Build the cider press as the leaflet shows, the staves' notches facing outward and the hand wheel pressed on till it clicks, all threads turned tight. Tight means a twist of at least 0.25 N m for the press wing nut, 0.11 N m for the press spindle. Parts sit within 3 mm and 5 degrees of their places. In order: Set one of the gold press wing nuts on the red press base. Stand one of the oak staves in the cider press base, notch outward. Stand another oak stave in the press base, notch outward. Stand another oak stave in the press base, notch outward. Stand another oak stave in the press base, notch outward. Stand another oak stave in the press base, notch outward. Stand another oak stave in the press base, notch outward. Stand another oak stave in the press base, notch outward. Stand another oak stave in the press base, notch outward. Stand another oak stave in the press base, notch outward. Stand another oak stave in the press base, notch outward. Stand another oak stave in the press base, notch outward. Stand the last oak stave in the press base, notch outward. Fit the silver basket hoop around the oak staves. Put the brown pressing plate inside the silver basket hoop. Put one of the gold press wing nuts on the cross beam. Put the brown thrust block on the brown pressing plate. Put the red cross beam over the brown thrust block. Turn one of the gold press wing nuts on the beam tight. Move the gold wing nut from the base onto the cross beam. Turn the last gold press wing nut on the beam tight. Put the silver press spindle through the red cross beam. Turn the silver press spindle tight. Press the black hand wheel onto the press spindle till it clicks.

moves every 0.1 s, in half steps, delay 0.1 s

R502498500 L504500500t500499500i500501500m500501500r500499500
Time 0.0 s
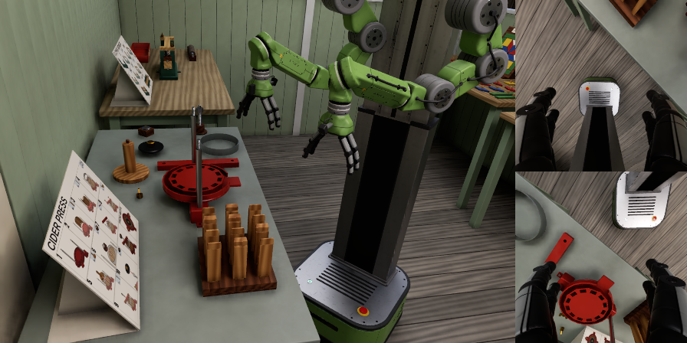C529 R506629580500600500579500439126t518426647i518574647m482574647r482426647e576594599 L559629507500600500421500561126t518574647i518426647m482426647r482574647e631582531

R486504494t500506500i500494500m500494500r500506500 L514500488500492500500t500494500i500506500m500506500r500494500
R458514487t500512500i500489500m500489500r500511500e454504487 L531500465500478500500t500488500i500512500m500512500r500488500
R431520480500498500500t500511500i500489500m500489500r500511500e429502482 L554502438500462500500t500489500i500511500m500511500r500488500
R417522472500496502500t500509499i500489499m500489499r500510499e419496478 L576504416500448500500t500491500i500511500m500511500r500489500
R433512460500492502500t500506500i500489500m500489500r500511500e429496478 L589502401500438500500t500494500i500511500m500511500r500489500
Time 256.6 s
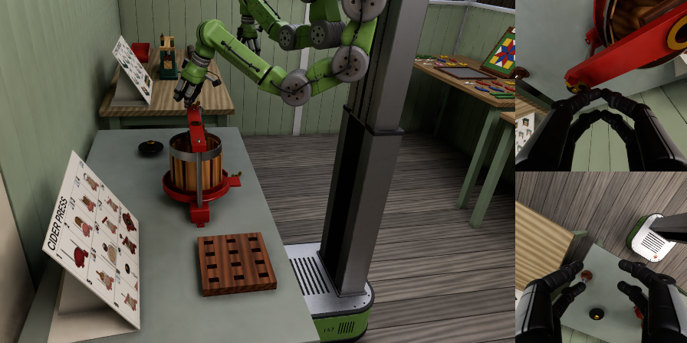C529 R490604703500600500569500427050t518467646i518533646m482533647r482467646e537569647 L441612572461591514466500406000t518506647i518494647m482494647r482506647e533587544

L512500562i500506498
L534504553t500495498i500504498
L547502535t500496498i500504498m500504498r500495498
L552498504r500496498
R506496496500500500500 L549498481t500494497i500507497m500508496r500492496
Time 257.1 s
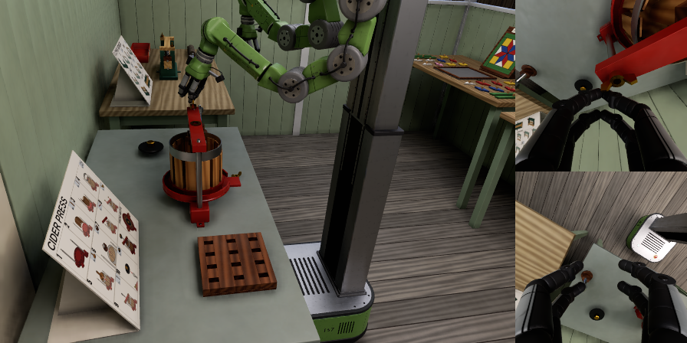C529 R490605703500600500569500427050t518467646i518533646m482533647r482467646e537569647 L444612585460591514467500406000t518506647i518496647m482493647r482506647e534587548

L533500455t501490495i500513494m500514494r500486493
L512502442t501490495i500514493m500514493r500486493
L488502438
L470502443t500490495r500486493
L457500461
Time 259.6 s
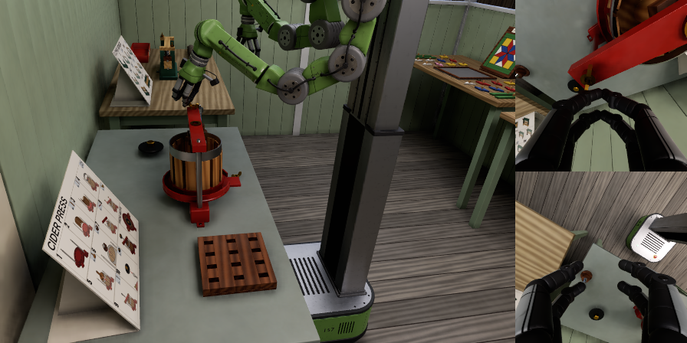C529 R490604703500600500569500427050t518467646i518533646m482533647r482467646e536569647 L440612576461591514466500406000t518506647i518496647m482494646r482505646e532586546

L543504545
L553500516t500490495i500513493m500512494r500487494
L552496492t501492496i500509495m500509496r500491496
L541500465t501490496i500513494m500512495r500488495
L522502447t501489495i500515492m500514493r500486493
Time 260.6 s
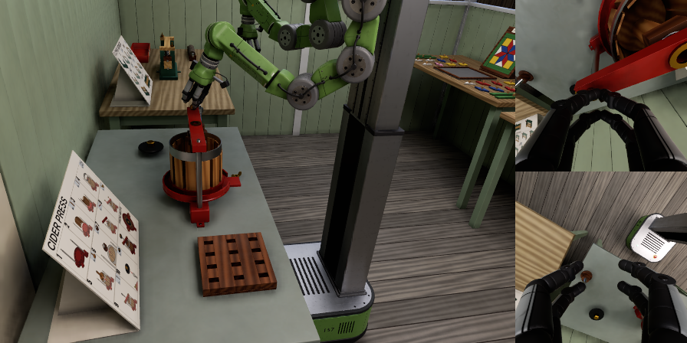C529 R490604703500600500569500427050t518467646i518533646m482533647r482467646e536569647 L447613572461591514467500406000t518504647i518493647m482495646r482506647e538589543

L467498527i500506497
L483498547m500504498
L500500554i500505498
L514502552i500503499
L521500541t500496498r500496498
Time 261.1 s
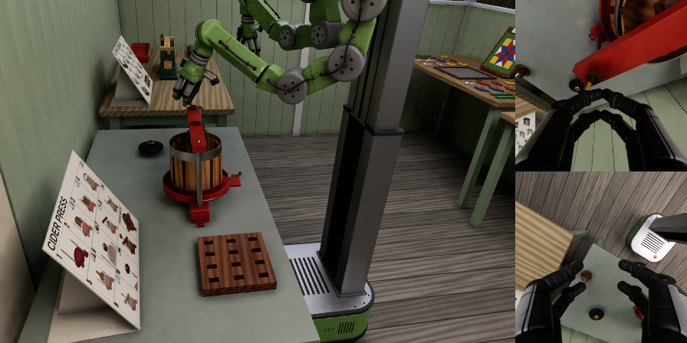C529 R490604703500600500569500427050t518467646i518533646m482533647r482467646e536569647 L440613578461591514466500406000t518507647i518495646m482493647r482506647e531586547

L519482523
L510462506500502500500i500504498m500504498
L506462494498514496500t500501499i500499499m500500499r500500499
L508478488496528490500t500509500i500490500m500492500r500509500
L510494484489550482500t500514500i500485500m500487500r500514500
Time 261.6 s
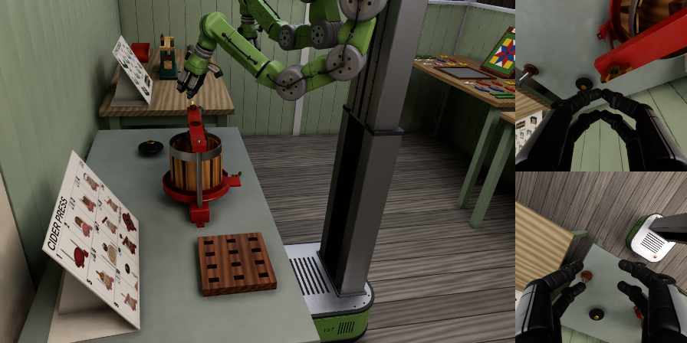C529 R490604703500600500569500427050t518467646i518533646m482533647r482467646e537569647 L442608584462591515463500407000t518507646i518494646m482493646r482506647e531584549

L511502482483570474500i500487501m500488501
L513506480477582473500
L517504481473586477500i500498500
L519504481473580483500t500499500m500499500
L518502483474570487500t500499500
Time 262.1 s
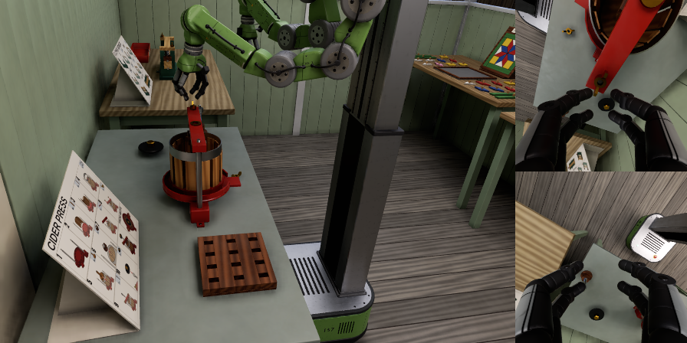C529 R490605703500600500569500427050t518467646i518533646m482533647r482467646e537569647 L446609580490599514417499444025t518521646i518480647m482480647r482520647e521573549

L516502488480554491500
L512500492486536496500m500501500r500499500
L506500496494518498500t500499500i500501500
hold
hold
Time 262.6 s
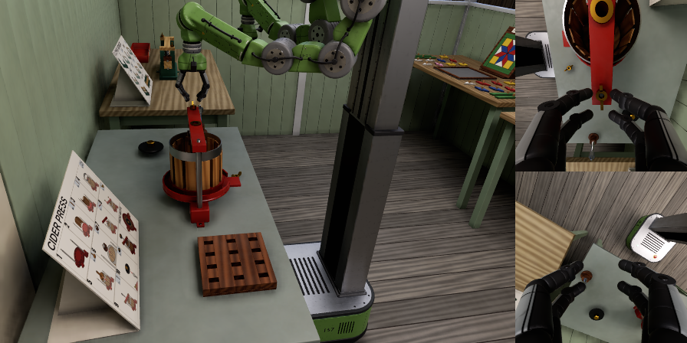C529 R490604703500600500569500427050t518467646i518533646m482533647r482467646e537569647 L449610577500600500402500483024t518520646i518480647m482481647r482520647e519566551

hold
hold
hold
L504508498498492502500
L504520498498484502500
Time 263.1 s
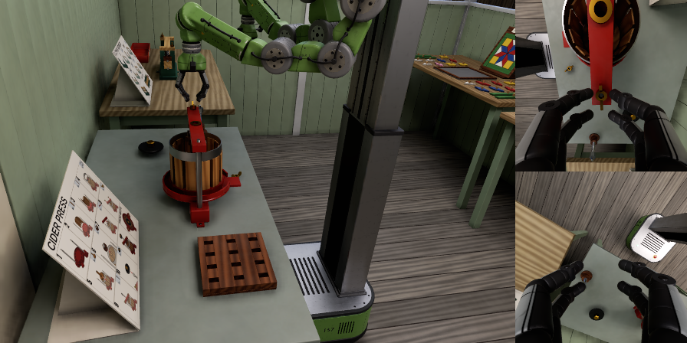C529 R490604703500600500569500427050t518467646i518533646m482533647r482467646e537569647 L449610577500600500402501482022t518519646i518481646m482481647r482519647e519566551

L504530498
L502528498t500498500i500503500m500503500r500497500
L502518496t500496500i500505500m500505500r500495500
L502506498m500505500r500495500
Lt500496500i500505500m500505500r500495500
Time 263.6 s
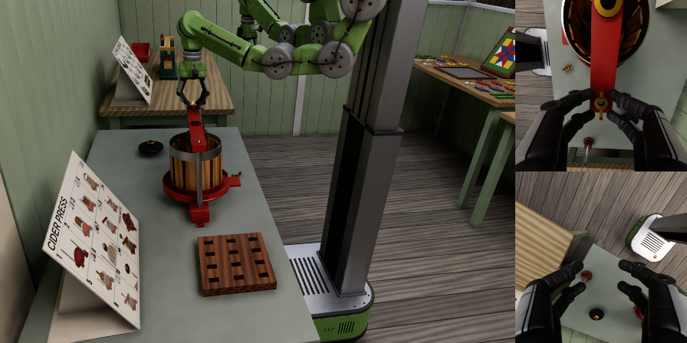C529 R490604703500600500569500427050t518467646i518533646m482533647r482467646e537569647 L449616577500600499403500476016t518516646i518484647m482484647r482516647e520570551

Lt500496500i500505500m500505500r500495500
Lt500496500i500505500m500505500r500495500
Lt500496500i500505500m500506500r500495500
Lt500496501i500505500m500506500r500495500
Lt500496501i500505500m500506500r500499500
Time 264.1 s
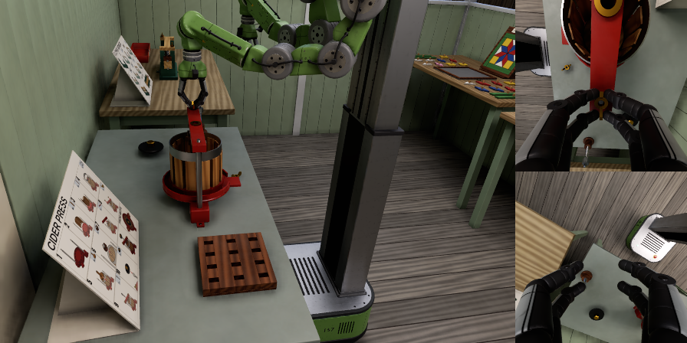C529 R490604703500600500569500427050t518467646i518533646m482533647r482467646e537569647 L449616577500600499403500476004t518510646i518490647m482491647r482510647e520570551

Lt500499500i500502499m500503499r500498499
Lt500490495i500516492m500517491r500483492
Lt500480488i500529482m500530481r500469482
Lt500473483i500537474m500538472r500461473
Lt500475484
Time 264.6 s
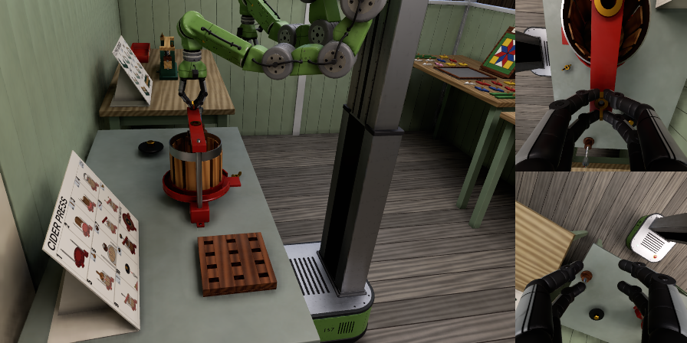C529 R490604703500600500569500427050t518467646i518533646m482533647r482467646e537569647 L449616577500600499403500476000t518508646i518493646m482493647r482508646e520570551

Lr500463474
L502496498500498502500
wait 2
L502496498500500500500
hold
L502496498500510500500
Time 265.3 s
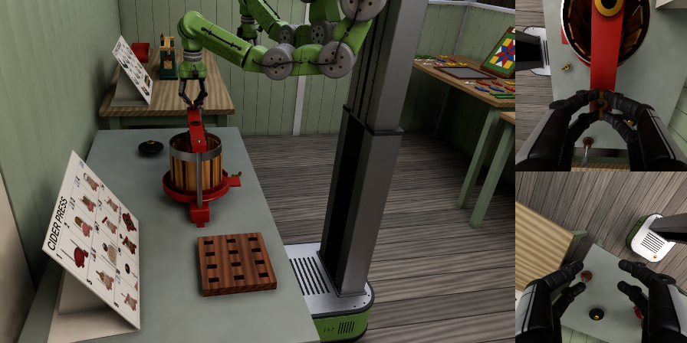C529 R490604703500600500569500427050t518467646i518533646m482533647r482467646e537569647 L449616577500600499403499475000t518507646i518493646m482493646r482507646e520570551

Re498502502 L502496498500528500500e500486500
L502496498500550500500
L502496498500572500500
L502496498500588500500
L502496498500594500500
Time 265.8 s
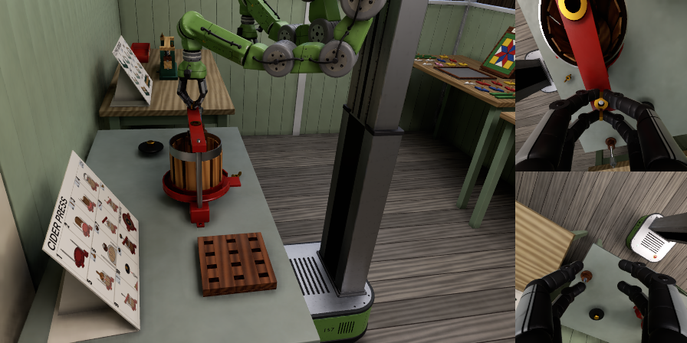C529 R490604703500600500569500427050t518467646i518533646m482533647r482467646e537569647 L449616577500600500401500516000t518507646i518493646m482493646r482508646e520568551

L502496498500586500500
L502496498500574502500
L502496498500560502500
L502496498500550500500
L502496498500546500500
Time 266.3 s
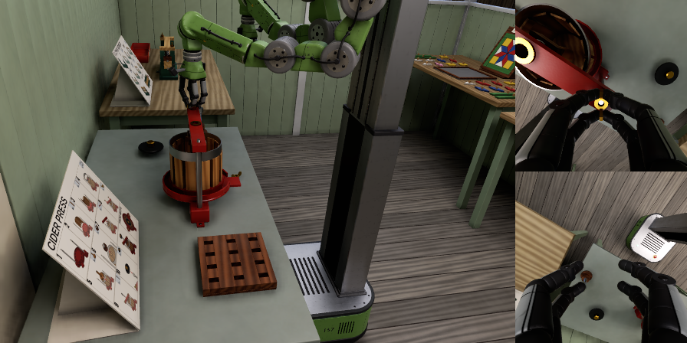C529 R490604703500600500569500427050t518467646i518533646m482533647r482467646e537569647 L449616577499600500432500573000t518507646i518493646m482493646r482508646e521565551

L502496498500544500500
L502496498500544500500
L502496498500544500500
L502496498500544502500
L502496498500544502500
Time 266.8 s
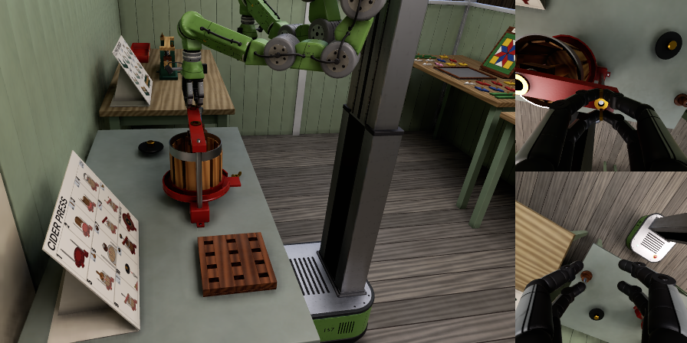C529 R490604703500600500569500427050t518467646i518533646m482533647r482467646e537569647 L449616577500600499465500594000t518507645i518493646m482493646r482508646e521563551

L502496498500544500500
L502496498500544500500
L502496498500546500500
L502496498500546500500m500536474
L502496498500546500500
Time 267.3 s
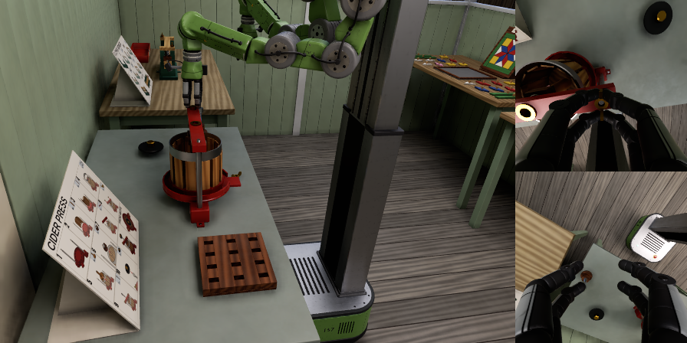C529 R490604703500600500569500427050t518467646i518533646m482533647r482467646e537569647 L449616577500600499504501600000t518506645i518492646m482495646r482509647e522562551

L502496500500546500500
L502496500500540500500t500478486m500534476
L502496500500530500500
L502498498500494500500
hold
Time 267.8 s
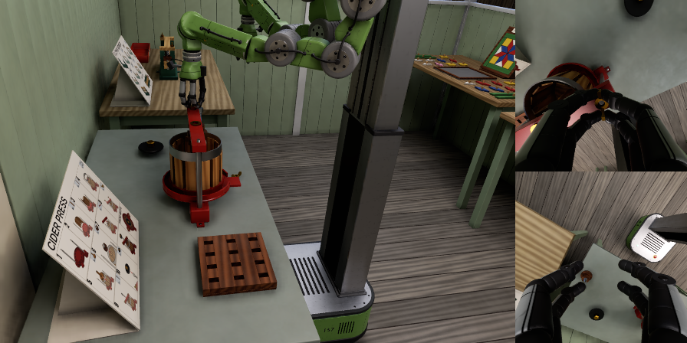C529 R490604703500600500569500427050t518467646i518533646m482533647r482467646e537569647 L449616577500600499532501595000t519505645i518491646m482496646r482511647e521560551

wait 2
Li500538474r500460473
Lt500484491i500529483m500525484r500470483
Lt500495498i500509497m500508497r500490497
L502496500t500501500i500499500m500499500r500501500
Lt500501500i500499500m500499500r500501500
L502490498t500499499i500501499m500501499r500499499
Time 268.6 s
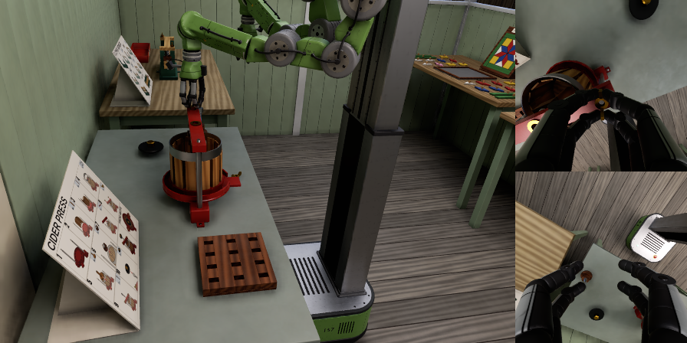C529 R490604703500600500569500427050t518467646i518533646m482533647r482467646e536569647 L449616577500600499525501597001t519507646i518490647m482494647r482511647e521560551

L504470498t500500499i500501499m500501499r500499499
L506454498500496500500t500504499i500498499m500498499r500503499
L514454496500482500500t500511500i500491499m500487499r500508499
L522464489500466500500t500509501i500491500m500487500r500508500
L534464485502446500500t500506502i500494501m500491501
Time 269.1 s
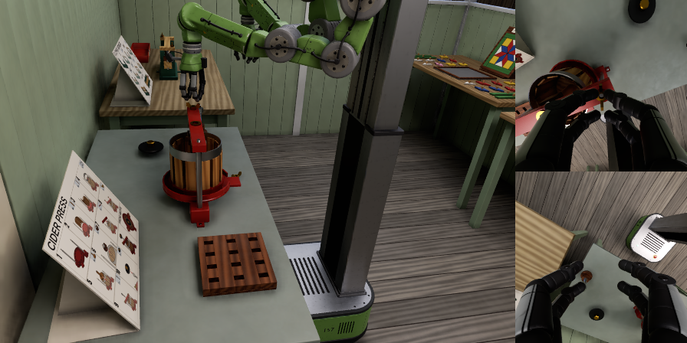C529 R490605703500600500569500427050t518467646i518533646m482533647r482467646e537569647 L449609577500600499521501598010t518513645i518487646m482490646r482514646e522557551

L540462483502436500500t500502501r500501500
L534466485500444500500
L524476489500462498500
L512488494500482498500
hold
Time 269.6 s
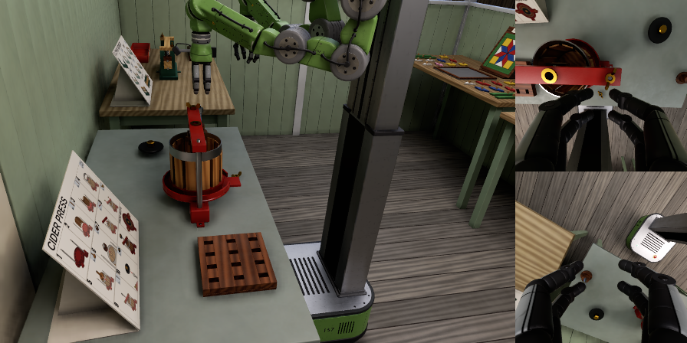C529 R490604703500600500569500427050t518467646i518533646m482533647r482467646e536569647 L457601573499600500477499597022t518519646i518481647m482481647r482519646e528557548

hold
L502498500500500500500
L504498498
hold
B499499500
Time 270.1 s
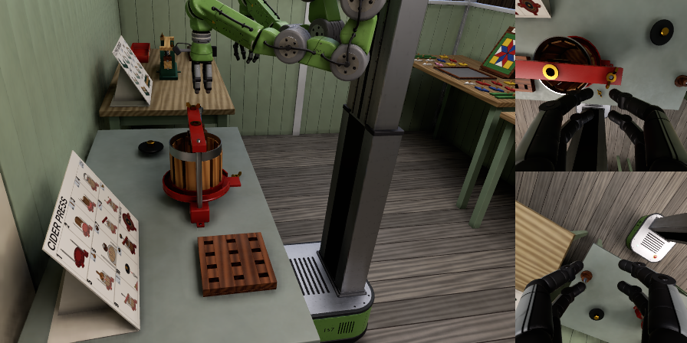C529 R490605703500600500569500427050t518467646i518533646m482533647r482467646e536569647 L457601573500600500474500597022t518519646i518481647m482481647r482519646e528557548

B492493500
B480482501
B470473502
B466469502
B470473501
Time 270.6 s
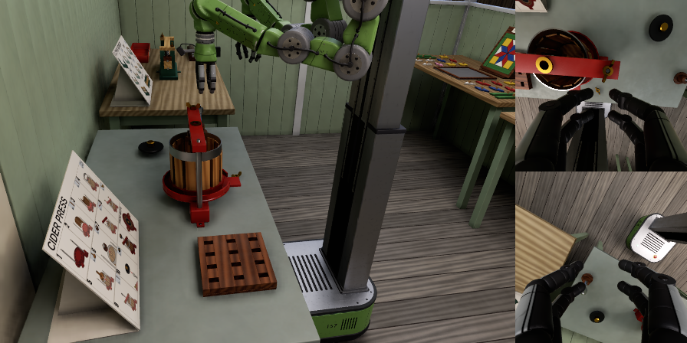C529 R494604708501600501569500428050t518467646i518533646m482533647r482467646e542569654 L461601578500600501474499597022t518519646i518481647m482481647r482519646e534557555

B479482501
hold
hold
hold
hold
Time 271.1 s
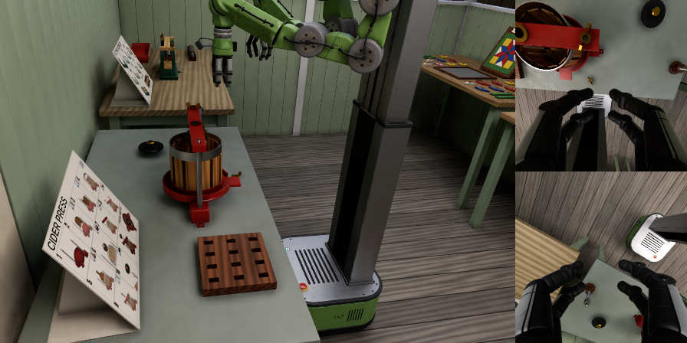C529 R503605720500600499569500428050t518467646i518533646m482533647r482467646e549569663 L471600590499600500474500597022t518519646i518481647m482481647r482519646e541557564

hold
hold
hold
hold
hold
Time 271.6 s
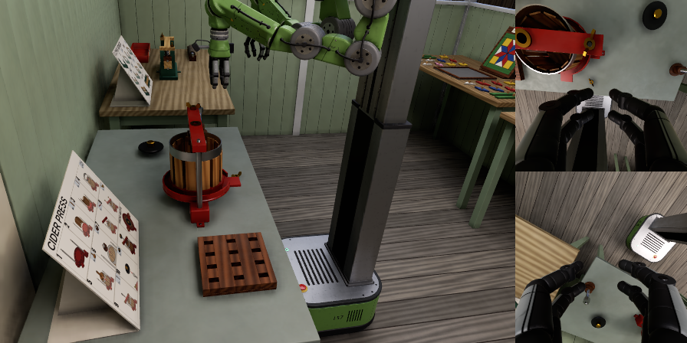C529 R502605719500600500569500428050t518467646i518533646m482533647r482467646e549569663 L470600589499600500474500597022t518519646i518481647m482481647r482519646e541557564

hold
L506524490500494500500
R504498500 L518552493500488500500
L530584493500482500500
L534604491500478500500
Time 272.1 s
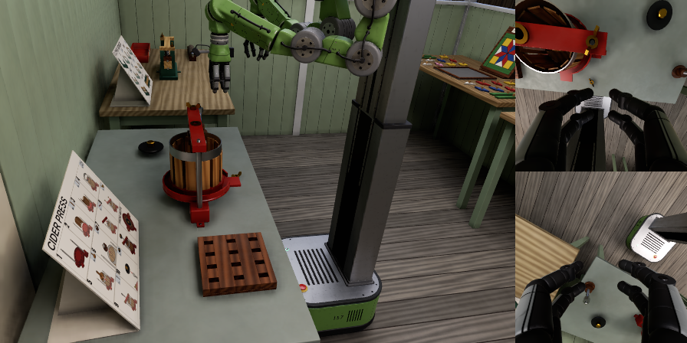C529 R501604718500600500569500428050t518467646i518533646m482533647r482467646e548569663 L470606588500600500470500595022t518519646i518481647m482481647r482519646e542560564

L536618485500474500500
L535624481500472500500
L535626481500472500500
R500498496 L535626481500472502500
L536622483502472502500
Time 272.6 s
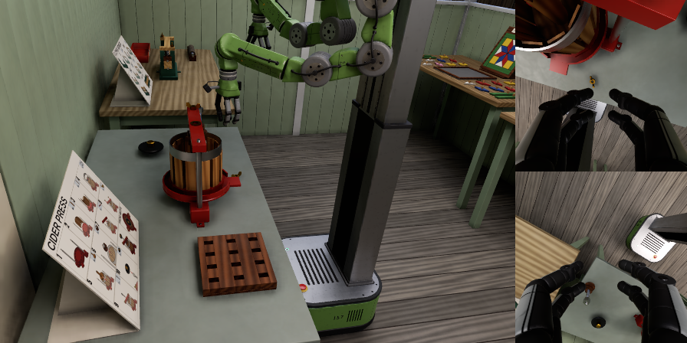C529 R502604719500600500569500428050t518467646i518533646m482533647r482467646e548569664 L479635585501600500450501586022t518519646i518481647m482481647r482519646e551578560

L536620485502474502500
L532610485500476502500
L528596487500480502500
L520568489500486502500
L514544492502490502500
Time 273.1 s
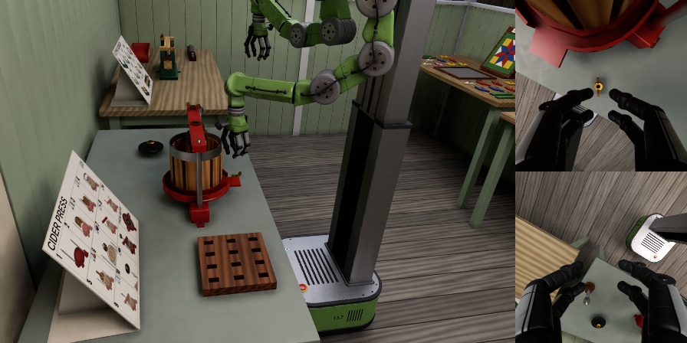C529 R502604719500600500569500428050t518467646i518533646m482533647r482467646e548569664 L487665581501600500432501573022t518519646i518481647m482481647r482519646e559590557

L508520496
L504506498500498500500
hold
hold
hold
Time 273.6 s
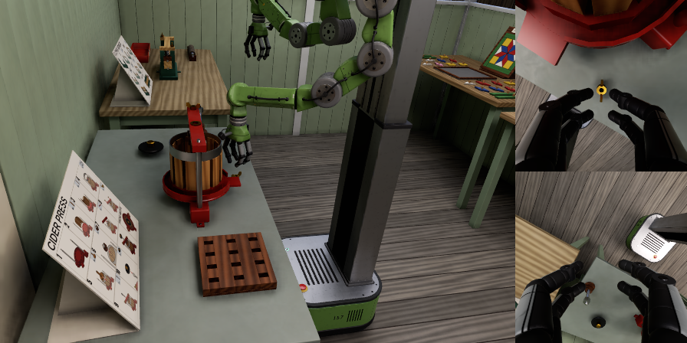C529 R502604719500600500569500428050t518467646i518533646m482533647r482467646e548569664 L488671580500600500428500570022t518519646i518481647m482481647r482519646e560592557

hold
hold
L502498500
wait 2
L502500500
hold
L502502500
L502518498
L500538498500502502500
L500552498
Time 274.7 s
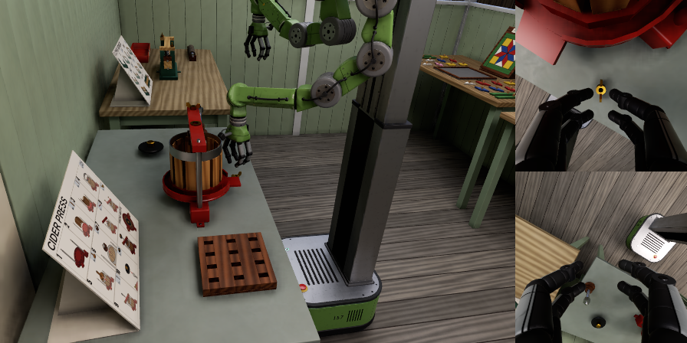C529 R502604719500600500569500428050t518467646i518533646m482533647r482467646e548569664 L488674580501600500429501570022t518519646i518481647m482481647r482519646e559592557

L500554500
L502544500
L502532500
L502516498
L504506498
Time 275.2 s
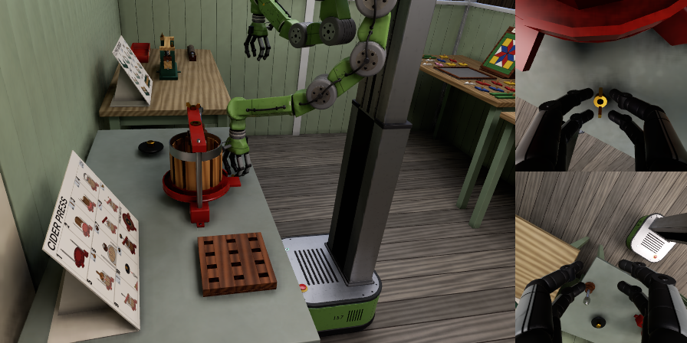C529 R502605719500600500569500428050t518467646i518533646m482533647r482467646e548569664 L488684581500600500429500571022t518519646i518481647m482481647r482519646e556594558

hold
hold
Lt500498500i500503500m500503500r500498500
Lt500496500i500505500m500506500r500496500
Lt500496500i500506500r500496500
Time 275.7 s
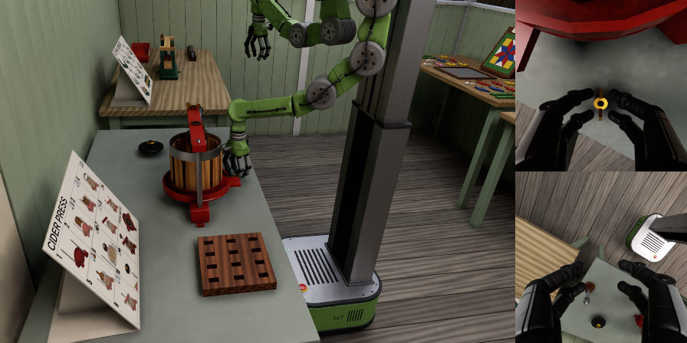C529 R502604719500600500569500428050t518467646i518533646m482533647r482467646e548569664 L488685580500600500429500571019t518518646i518482647m482482647r482518646e556594558

Lt500496500i500506500m500506500r500496500
Lt500496500i500506499m500506499r500496500
Lt500496500i500506499m500506499r500496500
Lt500496500i500505500m500505500r500495500
Lt500496500i500504500m500505500r500495500
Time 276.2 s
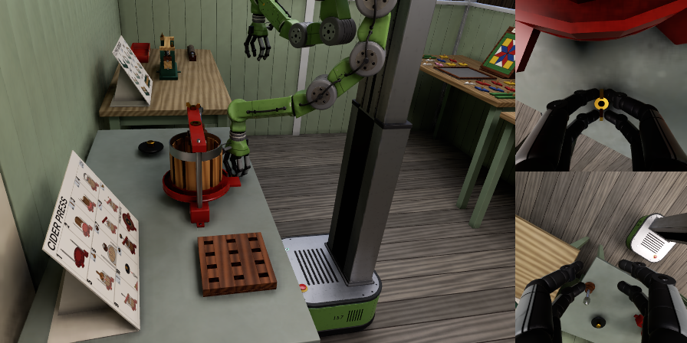C529 R502604719500600500569500428050t518467646i518533646m482533647r482467646e548569664 L488685580500600500429500571004t519511646i518491646m482491646r482512646e556594558

Lt500501500i500499500m500502500r500495500
Lt500495498i500509496m500508496r500492497
Lt500488495i500518491m500517491r500484492
Lt500483492i500524487m500524486r500477487
hold
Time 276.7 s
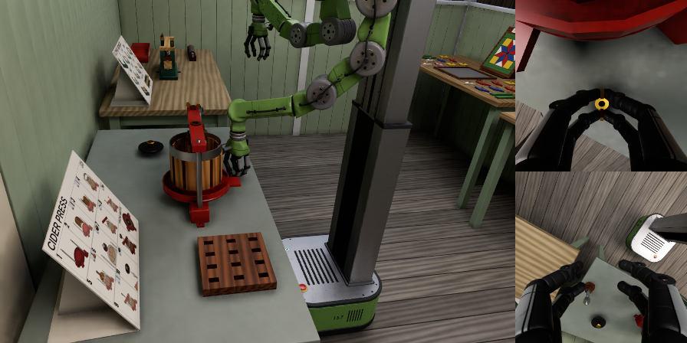C529 R502605719500600500569500428050t518467646i518533646m482533647r482467646e548569664 L488685580500600500429500571000t519509646i518493646m482493646r482509646e556594558

Lt500485492
hold
hold
L502478500
L506454500500494500500
L518428499502468500500
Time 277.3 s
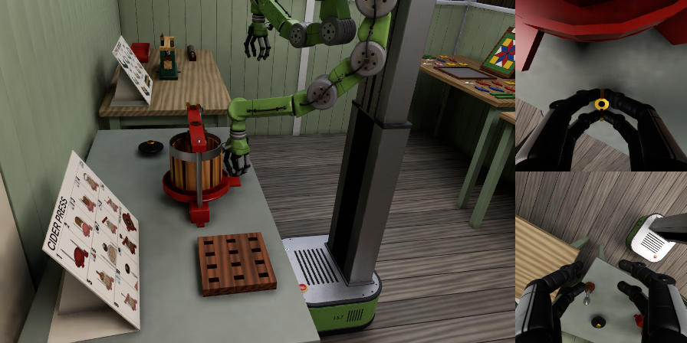C529 R502605719500600500569500428050t518467646i518533646m482533647r482467646e548569664 L488683581500600500429500570000t519508646i518493646m482494646r482509646e557594558

L532412495500440500500
L532400483500418500500
L521394465500406498500
L506396446502402498500
L494398432500400498500
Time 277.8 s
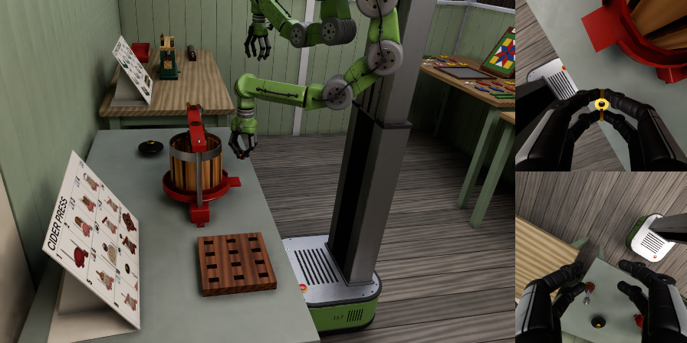C529 R502604719500600500569500428050t518467646i518533646m482533647r482467646e548569664 L493659576498600501401498517000t519508646i518493646m482494646r482509646e568592554

L484402420500400496500
L475404415500400496500
L469410411500400498500
L465414407500398498500
L461420403500398498500
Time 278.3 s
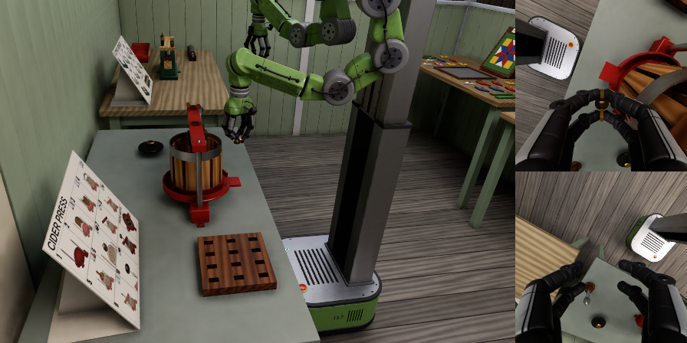C529 R502605719500600500569500428050t518467646i518533646m482533647r482467646e548569664 L488635556499600501424500435000t519508646i518493646m482494646r482509646e565587551

L457424401500400498500
Re500502500 L451430401500402498500e435456472
L447434400498400498500
L447440400498402498500
L447448404498408500500
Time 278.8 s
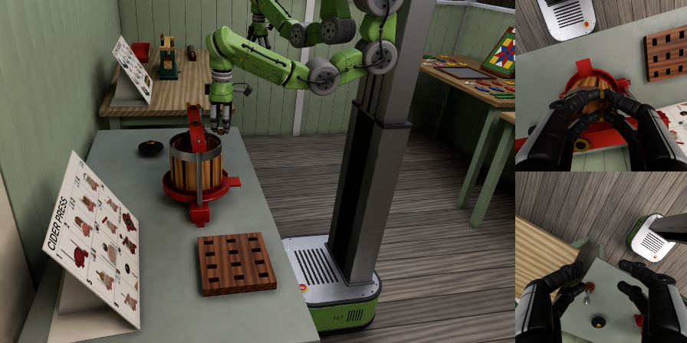C529 R502604719500600500569500428050t518467646i518533646m482533647r482467646e548569664 L475618531500600501502501400000t519508646i518493646m482494646r482509646e550578544

L451456415500418500500
L458466427500430500500
L468482443498448502500
L477494459498462502500
L487508478498480502500
